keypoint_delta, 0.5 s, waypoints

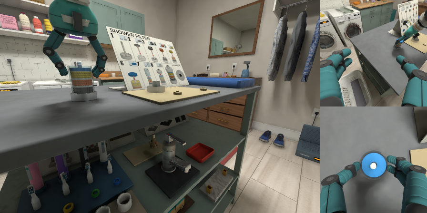R -214 -7 351, -24 92 31, 80 1 59, 55, tips 0 -37 145, 12 36 147, -12 35 146. L -417 -198 46, -2 44 90, 100 5 0, 98, tips 0 59 146, 12 -56 147, -12 -56 147. Base. Head -33 15. Camera 954, 0 26 97, 100 0 0

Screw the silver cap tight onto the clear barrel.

R509458503485500483516500512t500489500i500510500m500511500 L490531542501407517541451526t500491501i500513500m500513500 E501500
